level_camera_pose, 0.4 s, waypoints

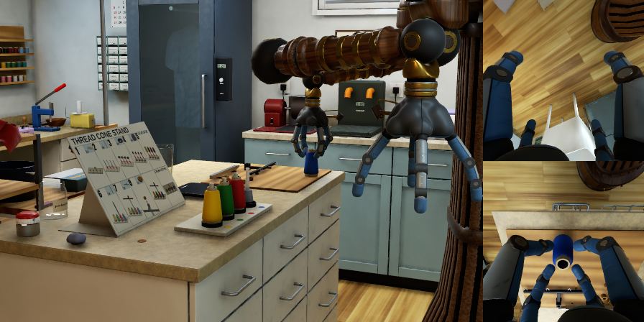R 272 415 2583, 0 100 0, -92 0 -38, 59, tips 0 -39 178, 39 0 179, 0 39 178, -39 0 178. L 335 277 1267, 0 100 0, 18 0 98, 195, tips 0 110 179, 110 0 179, 0 -110 179, -110 0 179. Base. Camera 1376, 0 17 99, 100 0 0
R568604896500600500408500462059t500500500i500500500m500500500r500500500 L584569567500600500518500598195t500500500i500500500m500500500r500500500 B500500500

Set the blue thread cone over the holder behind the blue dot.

R568607896500600500408500462058t500501500i499500500m500499500r501500500
